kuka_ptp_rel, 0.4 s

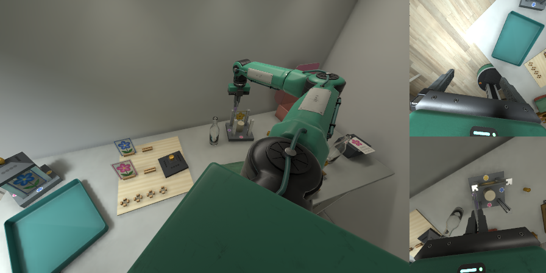R joints 91 99 -98 76 -89 84 33, 361 -810 231, 0 0 -100, -82 -57 0, 3. L joints 125 56 -111 91 109 -98 34, 590 382 463, 0 0 -100, 0 -100 0, 110. Torso joints 724. Base. Head -57 44. Camera 99 -70 718, 39 -60 -70, -84 -55 0

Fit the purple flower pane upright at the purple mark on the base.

R: PTP_REL {A1 -0.21, A2 -2.21, A3 -10.84, A4 -2.21, A5 3.49, A6 -10.54, A7 -0.66}
R: GRIP(0.3)
L: PTP_REL {A1 -0.05, A2 0.09, A3 -0.08, A4 0.10, A5 -0.05, A6 0.14, A7 -0.01}
SET_torso({t1 1.2})
